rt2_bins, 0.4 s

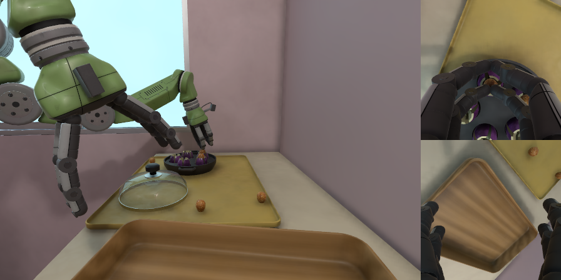R 424 -125 177, 35 13 -93, 80 47 37, 126, tips 18 -74 147, 18 74 147, -18 74 147, -18 -74 147. L 637 394 87, 33 6 -94, 17 -99 0, 0, tips 18 6 146, 18 -7 146, -18 -7 146, -18 7 146. Base. Camera 476 -438 272, 21 96 -20, 98 -21 -2

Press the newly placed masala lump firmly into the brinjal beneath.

0 129 129 128 128 128 128 0 128 128 128 128 128 128 128 128 128 128 128 128 137 94 157 127 128 123 192 128 141 129 128 115 129 128 115 129 128 140 129 128 128 128
